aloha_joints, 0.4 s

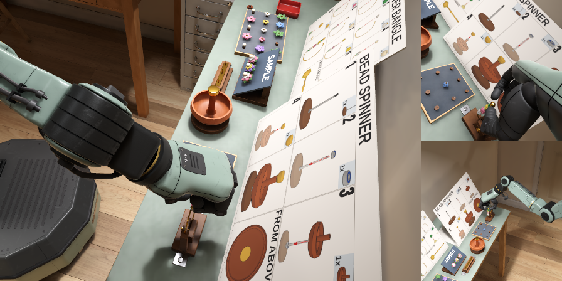R joints 39 35 68 27 -76 -47, 666 -349 101, 0 0 -100, 99 12 0, 7, tips 22 38 129, 24 75 131, 8 53 90, -13 49 80. Torso joints 692. Camera 641 -599 598, 9 60 -80, 100 -4 8
[0.688, 0.603, 1.186, 0.463, -1.335, -0.812, 0.06, 0.022, 0.038, 0.129, 0.024, 0.075, 0.131, 0.008, 0.053, 0.090, -0.013, 0.049, 0.080, 0.692]

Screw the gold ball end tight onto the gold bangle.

[0.688, 0.605, 1.189, 0.463, -1.339, -0.810, 0.02, 0.022, 0.043, 0.129, 0.024, 0.071, 0.131, 0.008, 0.053, 0.090, -0.013, 0.049, 0.080, 0.692]
